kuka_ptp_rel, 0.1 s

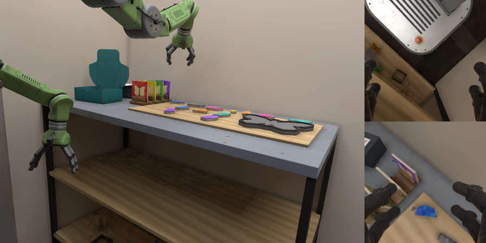R joints -8 27 30 57 54 -98 86, 723 -8 1080, 45 46 -77, 71 -70 0, 75, tips 18 -46 147, 18 45 146, -18 45 146, -18 -45 146. L joints -19 -39 26 72 161 79 131, 176 154 651, -14 -1 -99, -70 71 10, 126, tips 18 74 147, 18 -74 147, -18 -74 147, -18 74 147. Torso joints 805. Base. Camera -266 -747 1058, 80 56 -22, 59 -81 5

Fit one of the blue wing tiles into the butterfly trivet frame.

R: GRIP(74.9)
SET_base({forward 5.6, left 11.3, turn_left -0.14})
